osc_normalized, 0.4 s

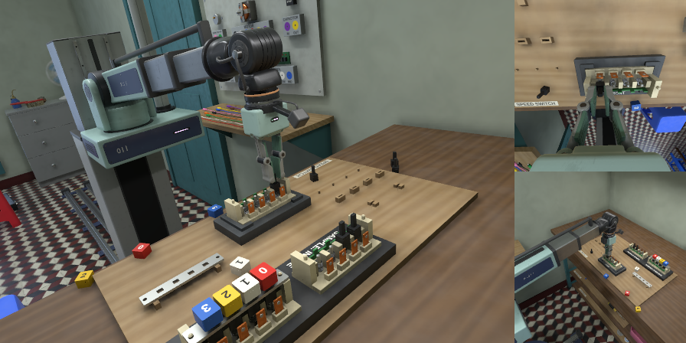R 718 54 94, 0 0 -100, 0 -100 0, 13. Base. Camera 1196 -319 352, -76 53 -38, 62 77 -15

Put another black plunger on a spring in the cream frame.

[0.098, 0.328, 0.122, 0.001, -0.003, 0.117, 0.46, 0.000, 0.000, 0.000]
